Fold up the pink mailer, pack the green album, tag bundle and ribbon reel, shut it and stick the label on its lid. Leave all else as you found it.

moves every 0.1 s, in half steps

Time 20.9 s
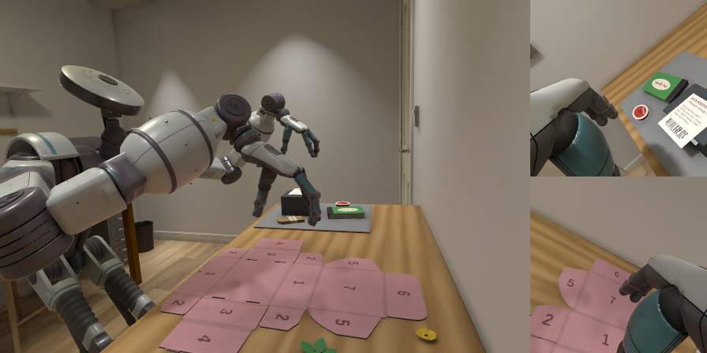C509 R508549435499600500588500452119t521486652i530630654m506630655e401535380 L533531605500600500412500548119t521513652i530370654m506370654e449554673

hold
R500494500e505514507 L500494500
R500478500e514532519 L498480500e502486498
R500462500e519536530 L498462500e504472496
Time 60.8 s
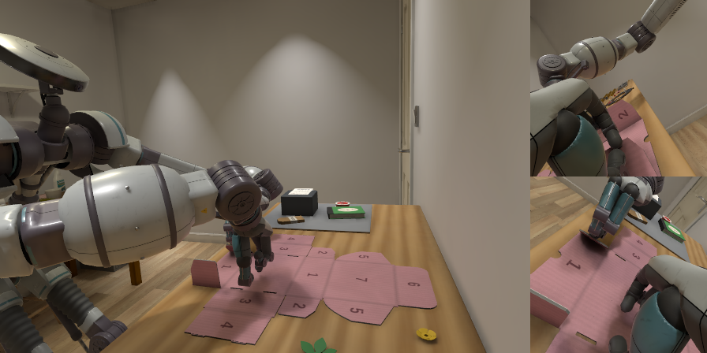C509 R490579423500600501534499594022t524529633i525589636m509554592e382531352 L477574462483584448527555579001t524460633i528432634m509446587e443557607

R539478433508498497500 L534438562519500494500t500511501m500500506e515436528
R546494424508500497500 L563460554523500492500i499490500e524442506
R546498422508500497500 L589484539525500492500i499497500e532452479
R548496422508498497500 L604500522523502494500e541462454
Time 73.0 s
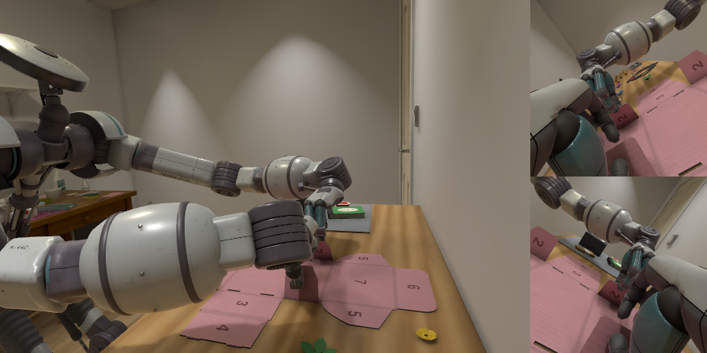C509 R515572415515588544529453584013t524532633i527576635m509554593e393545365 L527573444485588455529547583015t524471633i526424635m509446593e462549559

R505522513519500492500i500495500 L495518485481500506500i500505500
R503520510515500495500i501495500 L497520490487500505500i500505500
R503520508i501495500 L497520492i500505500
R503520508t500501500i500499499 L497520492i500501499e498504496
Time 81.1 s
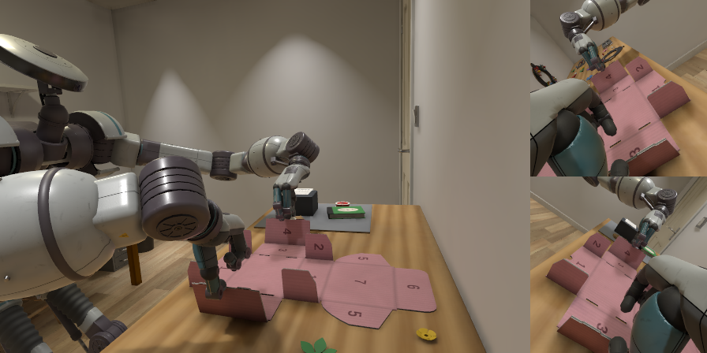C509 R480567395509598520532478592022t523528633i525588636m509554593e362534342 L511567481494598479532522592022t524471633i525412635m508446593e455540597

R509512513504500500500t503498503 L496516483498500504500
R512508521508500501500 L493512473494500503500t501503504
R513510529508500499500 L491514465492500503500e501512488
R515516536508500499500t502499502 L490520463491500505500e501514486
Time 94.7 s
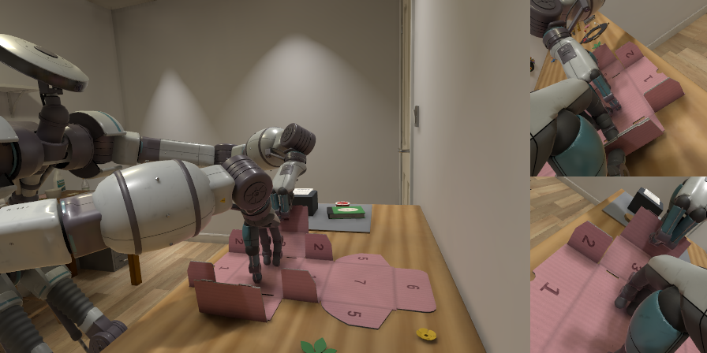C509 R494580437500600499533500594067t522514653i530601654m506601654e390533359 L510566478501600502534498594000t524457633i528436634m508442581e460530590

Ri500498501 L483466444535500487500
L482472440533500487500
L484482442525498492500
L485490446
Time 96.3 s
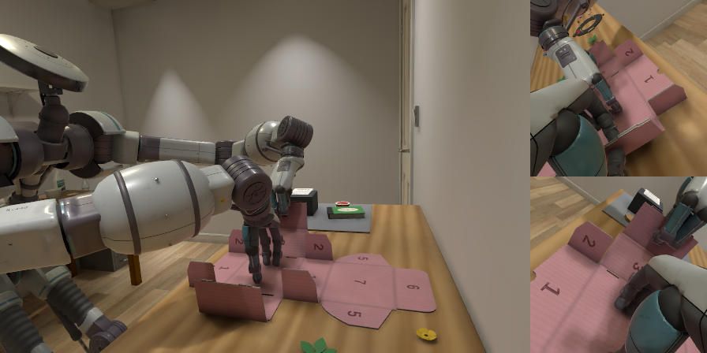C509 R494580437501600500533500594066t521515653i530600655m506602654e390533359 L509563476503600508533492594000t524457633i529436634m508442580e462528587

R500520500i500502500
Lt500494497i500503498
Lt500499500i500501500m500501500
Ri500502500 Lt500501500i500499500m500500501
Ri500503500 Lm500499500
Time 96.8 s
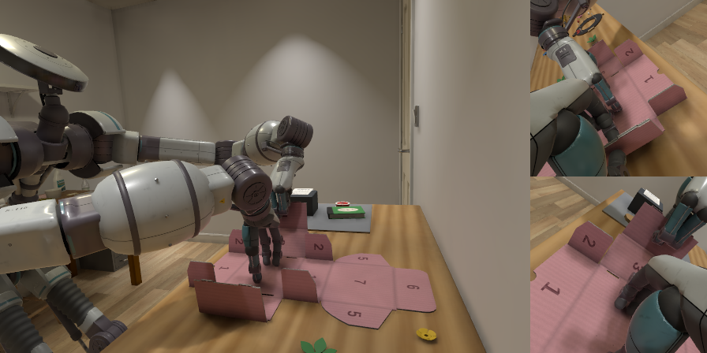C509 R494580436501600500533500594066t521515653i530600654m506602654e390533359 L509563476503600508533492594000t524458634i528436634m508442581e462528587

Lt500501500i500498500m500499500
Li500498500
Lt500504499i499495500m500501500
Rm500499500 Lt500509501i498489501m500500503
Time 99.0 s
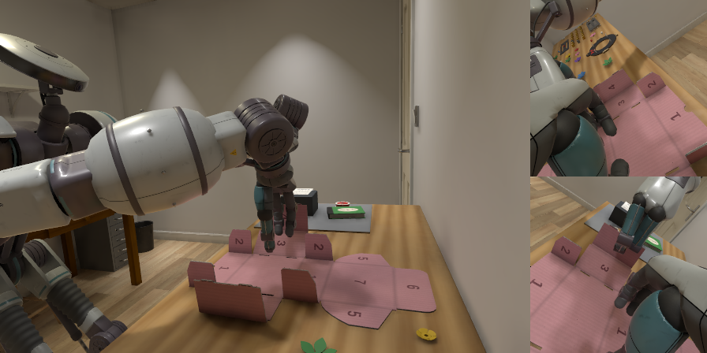C509 R502555419498600502533499595066t522515653i530602655m506601654e395521360 L503547458500600502533498594021t524471633i525413635m508446592e466523574

R531480431500500504500
R517488466e513480509 L500500504
L500502502
hold
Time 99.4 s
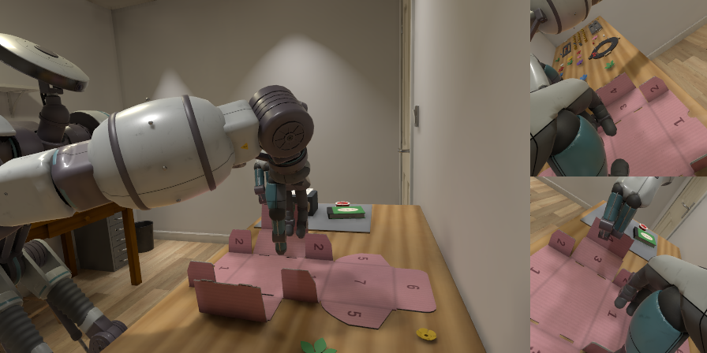C509 R508552407495600503532499595066t521515653i530602655m506601654e398518362 L502547455500600500533500594021t524471633i525413635m508446592e466523574

hold
hold
hold
R500500498 L500500500
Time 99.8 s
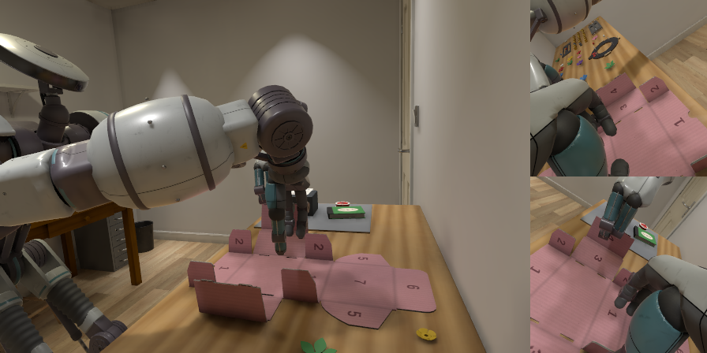C509 R508552407495600502533499595066t521515653i530602655m506601654e398518362 L502547455500600500533500594021t524471633i525413635m508446592e466523574

L498498500
hold
hold
hold
R500502500 Lt500500501i500499502m500500501
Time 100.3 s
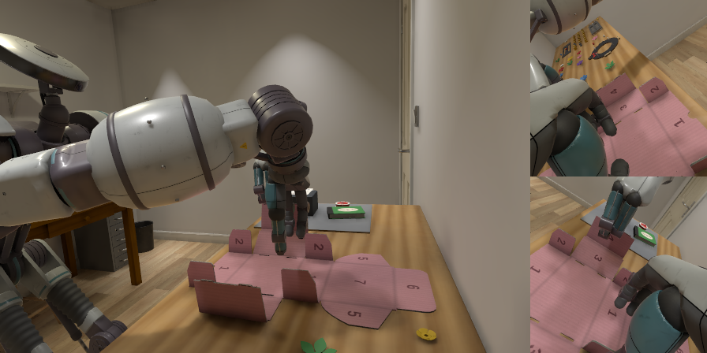C509 R508552407496600502533499595066t521515653i530602655m506601654e398518362 L501546455500600500533500594021t524471633i525413635m508446592e466523574

Lt500506508i499491511m500499512
Lt500520518i501476519m499490536
Lt499533518i502469516m497458555
Lt500533510i505469506m498434547
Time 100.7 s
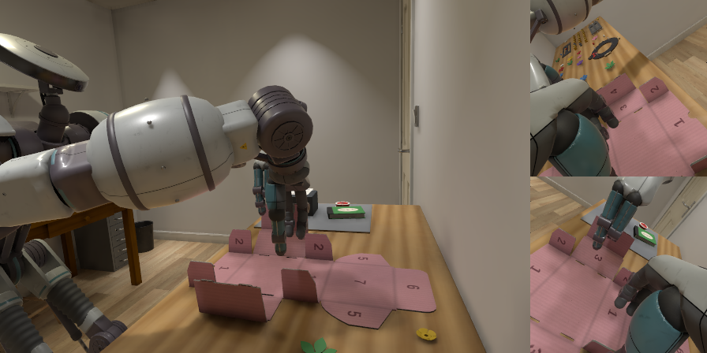C509 R508552407496600502533499595066t521515653i530602655m506601654e398518362 L501546455500600500533500594075t524497653i526382655m507422643e466523574

Lt498522501i502483499m499443523
Li503492499
Lt498505499m500483500
Lm500490500
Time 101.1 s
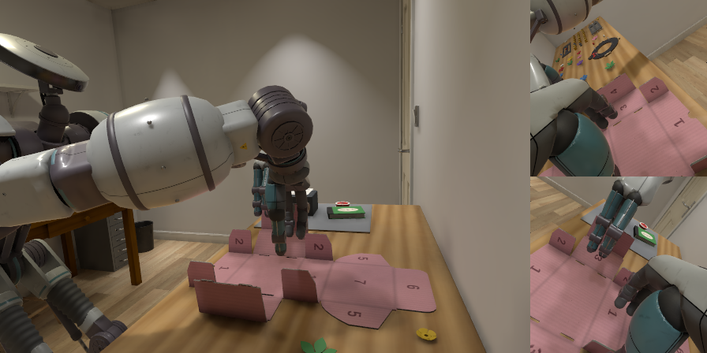C509 R508552407496600502533499595066t521515653i530602655m506601654e398518362 L501546455500600500533500594119t522513652i530370653m506373655e466523574

hold
hold
hold
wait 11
R506508499500500502500t500502500i500498500m500498500 L491516485t500492502i500506501m500502500e500500496
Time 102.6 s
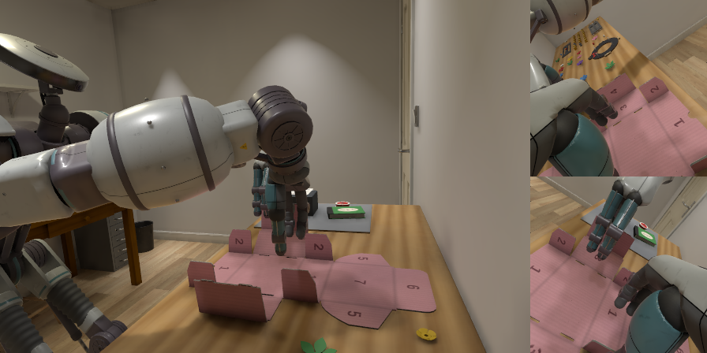C509 R508552407496600502533499595066t521515653i530602655m506601654e398518362 L501546455500600500533500594119t522514651i530370653m506370655e466523574

R510516497500500504500t500505500i500495500m500495500 L483532468t500488502i500509501m500505500
R515522495502500504500t500508500i500492500m500492500 L482540460t500486501i500511501m500508500
R515524493502500504500t500510500i500490500m500490500 L482542462t500488500i500510500m500510500
R515522493502500504500t500511500i500489500m500489500 L483544466t499489500i500510500m500511500
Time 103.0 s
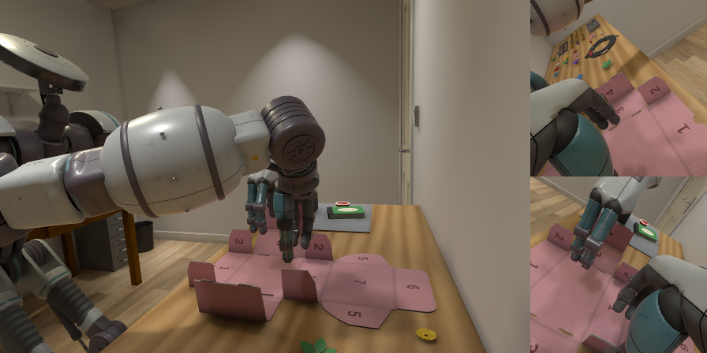C509 R511557406492600503533500595047t522524653i530592655m506591654e401519365 L497555447500600500533500594095t522497653i530384655m506380654e466526570

R512520497502500504500t500510500i500489500m500489500 L485546472t499490500i500511500m500511500
R512518497500500504500t500509500i500494500m500495500 L488548479t500492500i500511500m500511500
R511518495500500504500t500503500i500494500m500495500 L491552485t500494500i500505500m500511500e496522496
R508518497t500503500 L497552492t500496500i500505500m500505500e496520502
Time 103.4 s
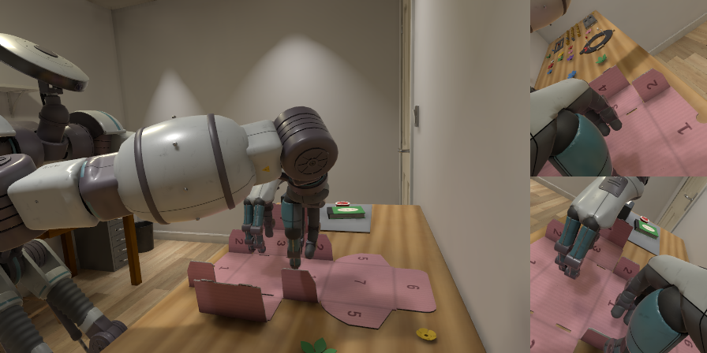C509 R513560405489599504533500595030t522533653i530583655m506583654e404520369 L495565443500600500533500594074t521488653i530395654m506392654e466531567

R506520497500500502500t500502499i500497499m500499499 L498550496t500497500m500505500e496520504
R506518497t501512497i500492498m500496499 L498546500m500501500
R506516499500500502500t500502500i499500500m500499500 L500540500t501488499i500508499m500505499
R506516499t500503500i500497500m500499500 L500534500t500499500i500501500m500502500
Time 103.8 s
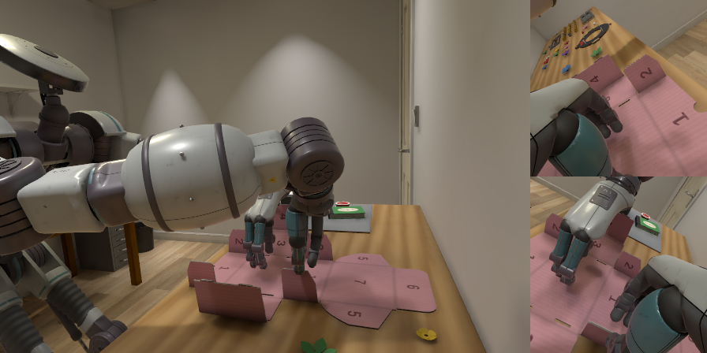C509 R514564404488599504533500595018t522540652i530577654m506580654e406522371 L495574442500600500533500594065t522483653i530400654m506397654e465536568

R504516498t499495502i500504501m500501501 L500528500t500502500m500502500
R502514498t499497501 L500522502
R502512498 L500518500
R502512500502500500500 L500514500
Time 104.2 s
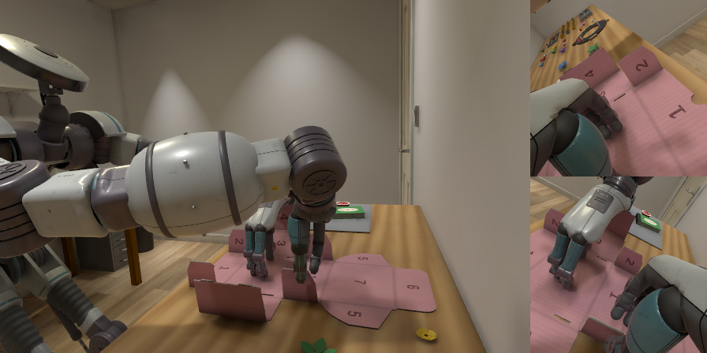C509 R515567404488599504533500595025t521535653i530580655m506581655e407523372 L495580442500600500533500594066t521485653i530399654m506399654e464539568

R500512500 L500514500
R500514500 L500518500
R500514500 L500524500
R502516500 L500530500
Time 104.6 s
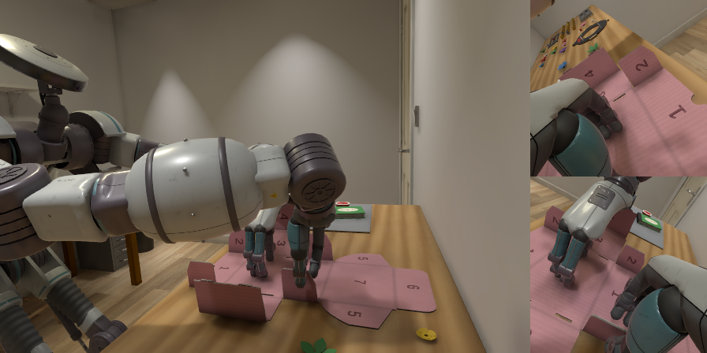C509 R514570404488599505533499595025t521535653i530581655m506581655e407524372 L495580442500600500533500594066t521486653i529400654m506399654e464539567

R502516498 L502534502i501498500
R504516498 L502536502
R504516498 Li501498501m499499501
R504516498e500498498
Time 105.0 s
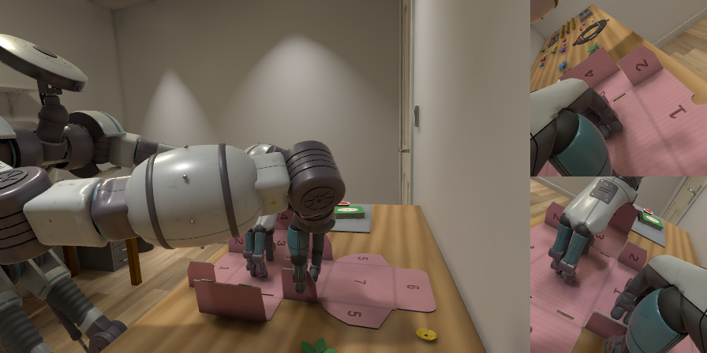C509 R514573404488599505533499595025t521535653i530581655m506581655e407526373 L495580442500600499533501594066t521486653i530400654m506399654e464539567

R504516498
Lt500499501i501497501m499498501
hold
Lm500498501
hold
Li501496500
hold
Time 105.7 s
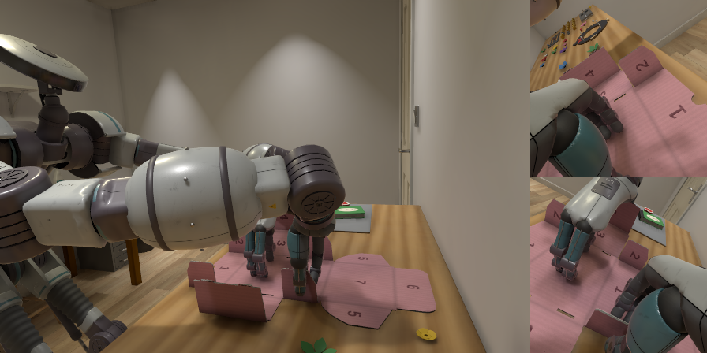C509 R514574404488599505533499595025t521535653i530581655m506581655e406526372 L495580442500600499533501594066t521485653i530400655m506399655e464539567

R506506497
R509508495
hold
Li500496500m500498500
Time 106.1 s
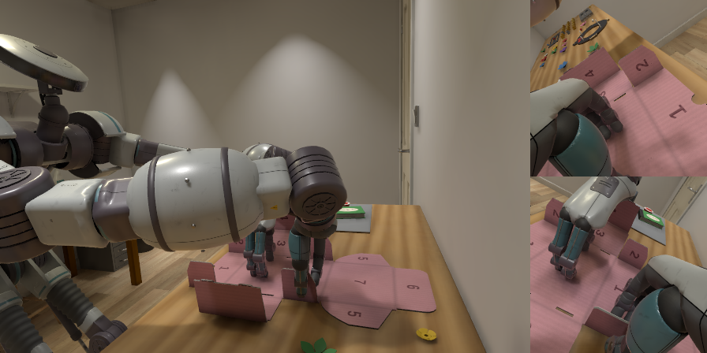C509 R515574404488599505532499595025t521535653i530581655m506581655e407526373 L495580442500600500533500594066t521485653i530399655m506399654e464539567

Li500495500
hold
Rt500503500i500498500m500497500 Lt500501500
Rt500506500i500495500m500494500
Rt500506500i500495500
Rt500505500i500495500m500494500
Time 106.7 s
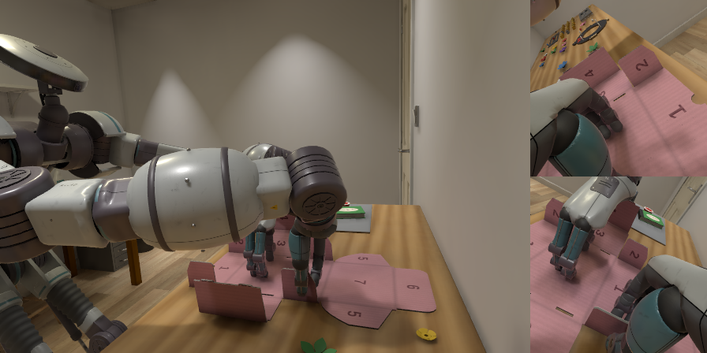C509 R515574404488599505533499595018t521539653i530577655m506577655e407526373 L495580442500600500533500594066t521485653i530399654m506398654e464539567

Rt500505500i500495500m500494500
Rt500505500i500495500m500494500
Rt500505500i500494500m500494500 Lm500499501
Rt500505500i500494500m500494500
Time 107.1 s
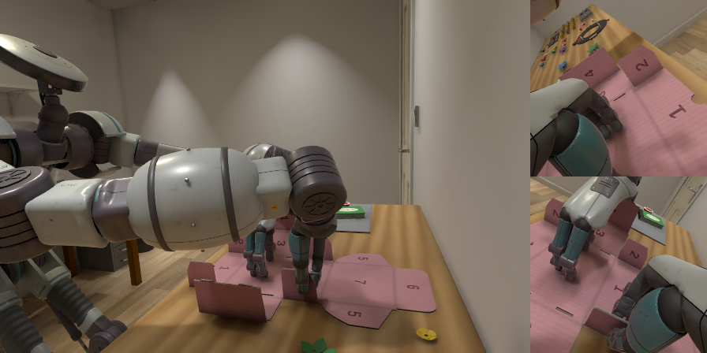C509 R515574404488599505533499595004t522546654i530571655m506569655e407526373 L495580442500600500533500594066t521485653i530399654m506398654e464539567

Rt500505500i500494500
Rt500505498i500498498m500498498
Rt501511496i500495497m500496497 Lt500502500i500495501
Rt502517493i500491496m500494496
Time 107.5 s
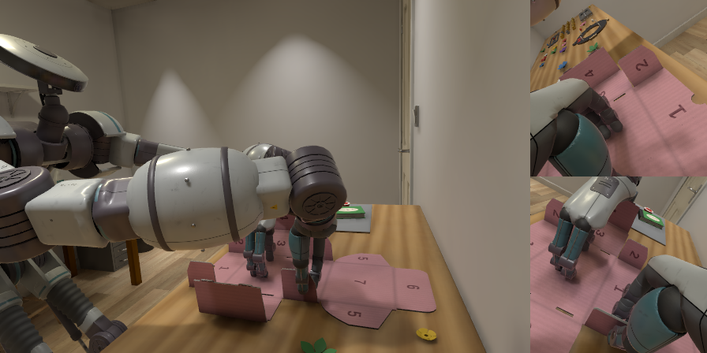C509 R515574404488599505532499595000t521547654i530567654m506567655e407526373 L495580442500600500533500594066t521485653i530399654m506398654e464539567

Rt502517494
Ri499490496m501493497 Li500494500
R498496500498500498500
R490486503497500494500
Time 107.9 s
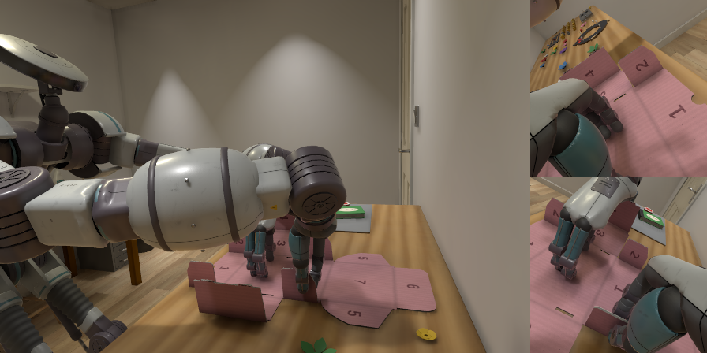C509 R515574404488599504532500595000t522548653i530567654m506567655e406526372 L495580442500600499533501594066t521485653i530399655m506399654e464539567

R482478504497500490500 Li500494500
R477476508497500490500 Lm501498501
R471480509497500490500
R469482511497502488500 Li500494500
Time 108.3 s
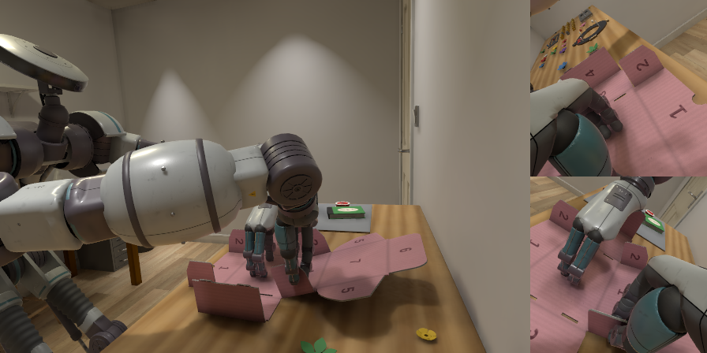C509 R510570406497600501532500595000t521548653i529566654m506567654e398526363 L495580442500600499533501594067t522485653i530398655m507398654e464539567

R467480511497500488500 Lt499502501
R465484513497500490500e452498461 Lm499499501
R465490513497500490500e453498463
R467498513497500488500e457502468 Li500497500
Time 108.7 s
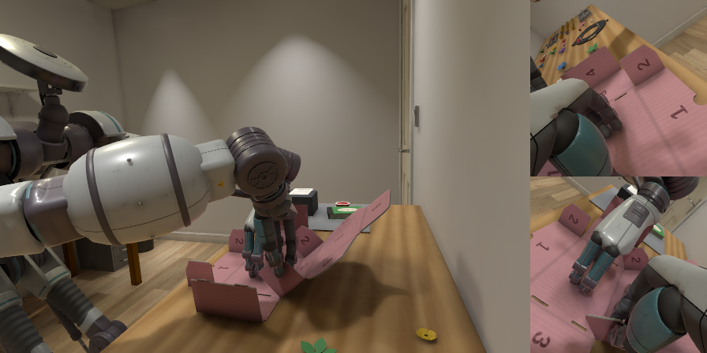C509 R503567408505600498533500594000t521548653i529566654m506567655e388527355 L495580442500600500534500594068t521486653i530396655m507399654e464539567

R469506513497500488500e459508472 Lt500496500i500502500m499501500
R469512511497500490500e458508474 Lt500491499i500506500m499503500
R471518511497500490500e460510476 Lt501486499i500509500m499504500
R477522510497498492500e464510480 Lt501487499
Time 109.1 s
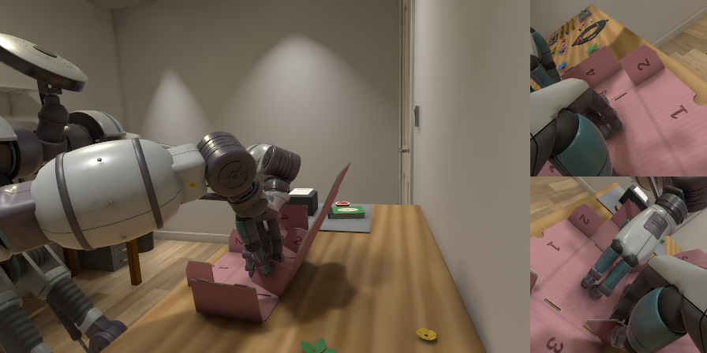C509 R496568410516598494533500594000t520548653i529566654m506567654e379528349 L495580442500600500533500594067t521485653i530396654m506399654e464539567

R500512500502498502500e498504500 Lt501489499i500508500m500503500
R525496490505500515500t504517494i500491497e532494519 L502536502500500500500t500493500i500506500m500501500
R546492484506500521500e555488533 Lt500496500
R554494483508500521500e564486542 Lt500498500i500504500m500499500
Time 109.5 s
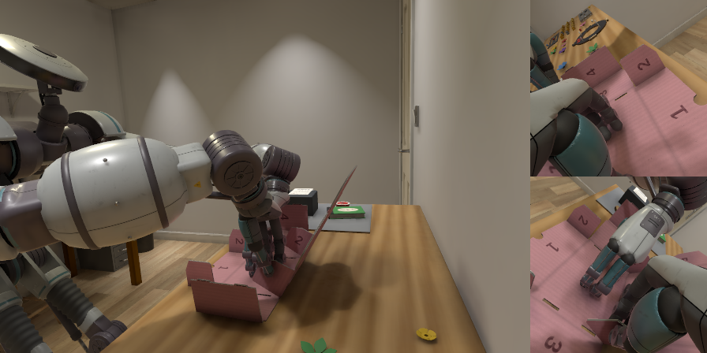C509 R499567409511599496533500595000t520548653i530566654m506567655e384527352 L495580442500600500533500594064t521483653i530397654m506401654e464539567

R554502483506500519500e564490546 L504536502t500499500
R552512483504500517500e562492548 Li500503500m500498500
R537512488503500510500e541494532 Lt500500501
hold
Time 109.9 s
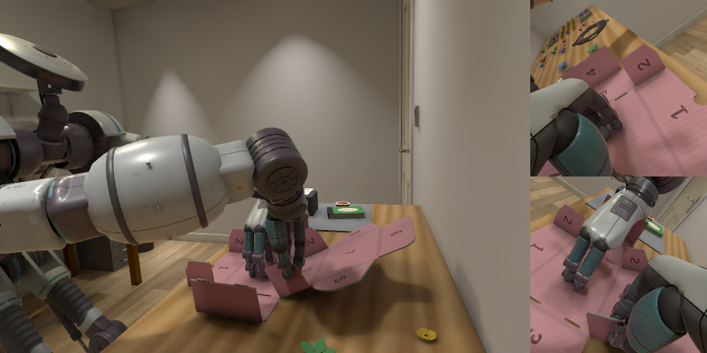C509 R507568407499600501532499595000t522548653i530566654m506566655e396526361 L495580442500600500533500594064t521484653i530397654m506401654e464539567

Lt500501500
Li500502500
hold
hold
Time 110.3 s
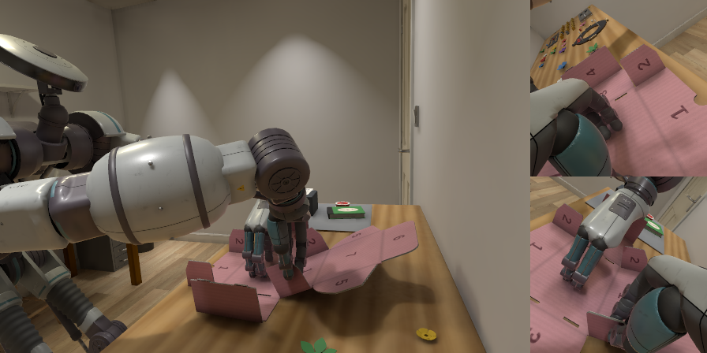C509 R508568406499600501532499595000t522548653i530566654m506566655e396526361 L495580442500600500533500594065t522484653i530397654m506400654e464539567

R506502499t501509497i500496498m500497498
R504494498t499500500i500499500m500500501
R496466502t500499500i500501500m500501500
R481438508
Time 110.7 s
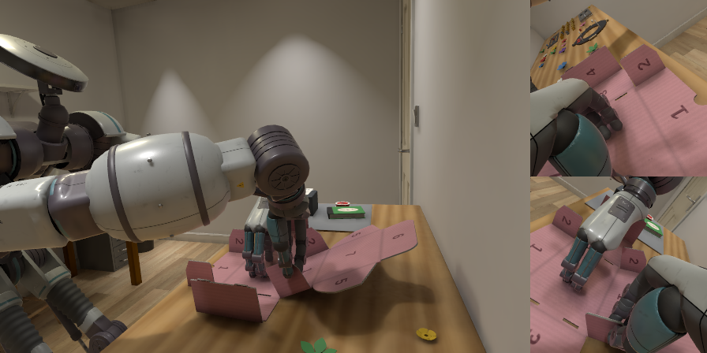C509 R507565406499600501533500595001t522546654i530568655m506568656e395525361 L495580442500600500533500594065t522484653i530397654m506400654e464539567

R450450519498502496500t500500499i500501499m500501499e454482459
R421482528497502492500t500498500i500502500m500503500e423496440
R407502531497500492500t500494500i500506500m500507500e411508439
R404508533499500492500t500491501i500509501m500509500e417510448
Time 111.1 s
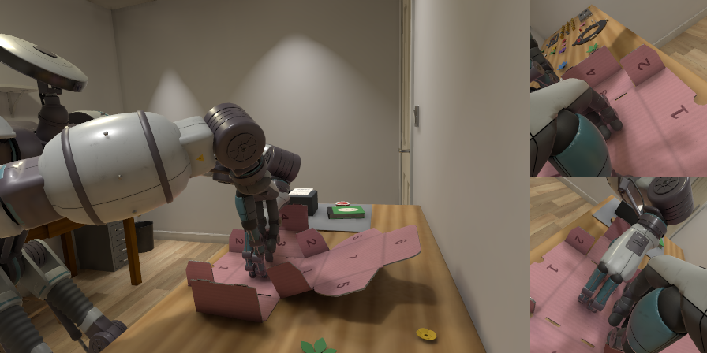C509 R495557411504600498534500594003t522546653i530569654m506569655e382523350 L495580442500600499533500594065t522484652i530397654m506400654e464539567

R406510535499500492500t500490500i500511501m500511500e414508451
R406512535499502492500t500490500i500511501m500510500e418506458
R404512535499502492500t500494500i500507500e419502462
R408512535499500492500
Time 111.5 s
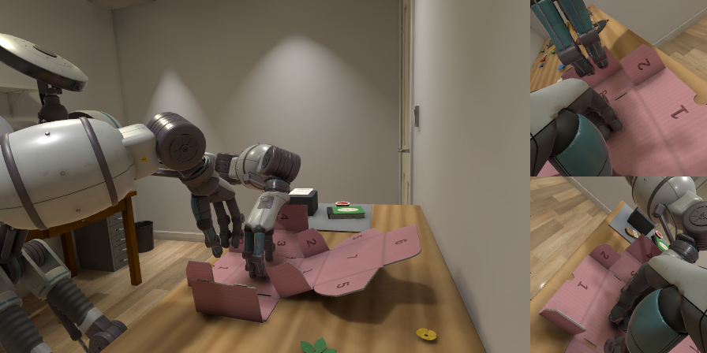C509 R472558419512599495535500594029t522533653i530583655m506583655e364523341 L495580442500600499533500594065t522484652i530397654m506400654e464539567

R417528532499500494500
R431540525498500496500
R463530512500500498500
R492514503
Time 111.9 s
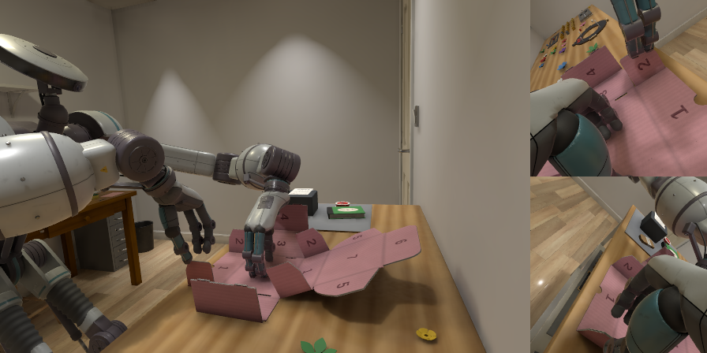C509 R457564424517598493535500594031t521532654i530584655m506584655e352525336 L495580442500600499533500594065t522484652i530397654m506400654e464539567

hold
hold
R504504498
hold
R504514498t500505500i500496500m500496500
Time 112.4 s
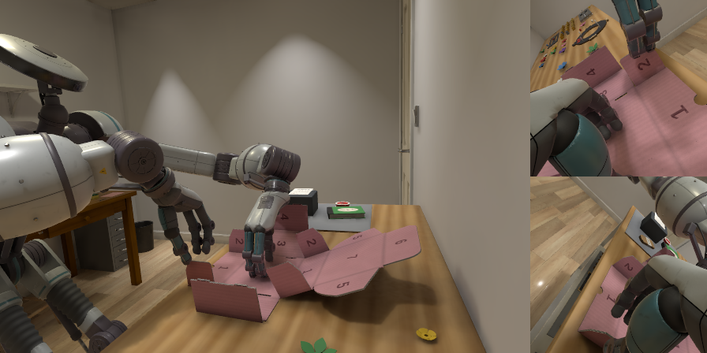C509 R457564424517598494535500594031t521532654i530584655m506584655e352525336 L495580442500600499533500594065t522484652i530397654m506400654e464539567

R506534499t500507500i500495500m500495500
R504548500i500495500m500495500e494510499
R504550500t500504499i500497499m500499499
R504538498t501511497i500492498m500496499
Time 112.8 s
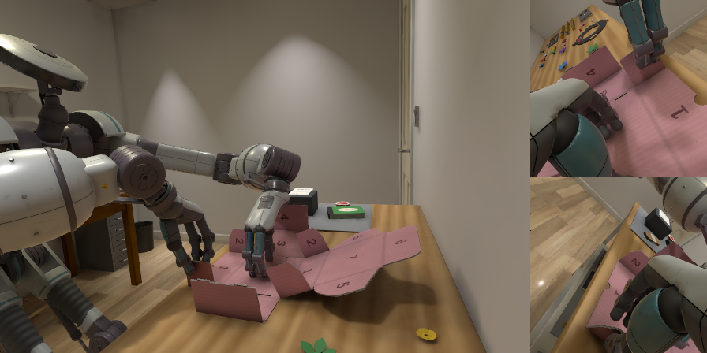C509 R456571425517598494535500594020t522539654i530579655m506579655e351527337 L495580442500600499533500594065t522484652i530397654m506400654e464539567

R504522498t500502500i500499500m500499500
Rt500506498i500496499m500497499
Rt499495501i500503501m500500501
hold
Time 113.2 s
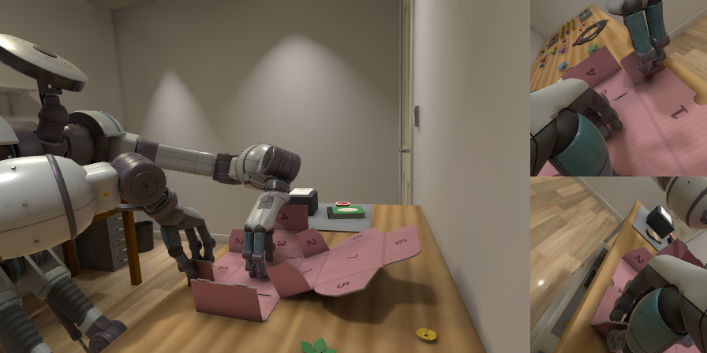C509 R457574425517598494535500594010t522545652i530574654m506576654e351528337 L495580442500600499533500594065t522484652i530397654m506400654e464539567

Rt499499502i500500501m500498501
Rt500503501i500496501m500495500
Rt500505500i500495500m500494499
Rt500506500i500494500m500494500
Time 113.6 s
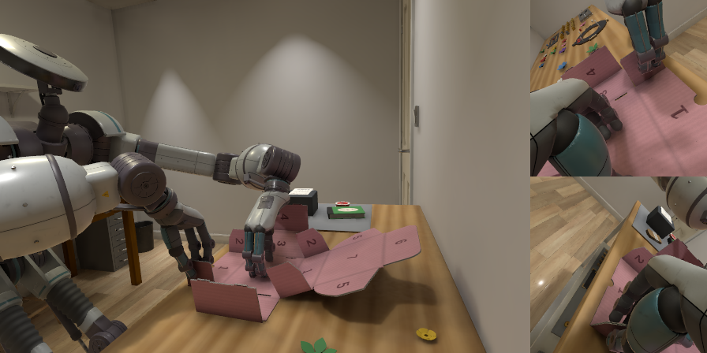C509 R457574425517598494535500594009t521544653i530573655m506572655e351528337 L495580442500600499533500594065t522484652i530397654m506400654e464539567

Rt500505500i500494500m500495500
Rt500505500i500494500m500495500
Rt500501499i500498499m500499499
Rt501509496i499494497m500498498
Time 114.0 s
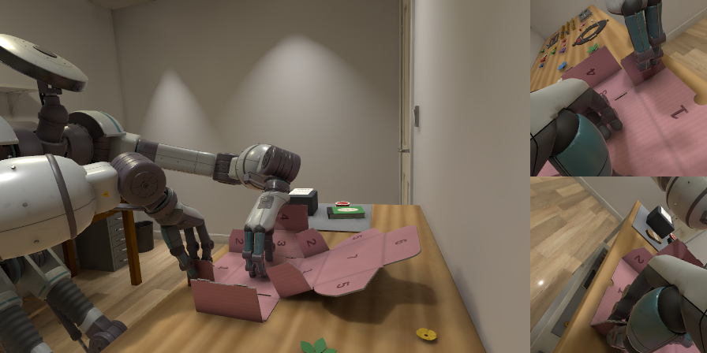C509 R457574425517598494535500594001t521547654i530568655m506568655e351528337 L495580442500600499533500594065t522484652i530397654m506400654e464539567

Rt502518493i499490495m500495497
Rt503524491i499486494m500493497
Rt503522492
hold
